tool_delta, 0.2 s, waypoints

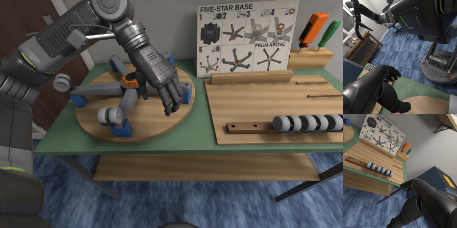R 427 179 13, 0 100 0, 37 0 93, 96, tips 15 -12 123, 21 106 124, 4 106 125, -13 107 122, -28 104 102. L -56 266 281, -4 100 3, -76 -5 65, 72, tips 15 -3 125, 21 -90 126, 4 -90 126, -13 -91 122, -27 -89 109. Base. Head 22 39. Camera 433, -5 74 67, 100 7 0

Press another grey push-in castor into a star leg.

R500500500 L475475508500499521499t500500500i500499500m500499500l499496499 B500500500
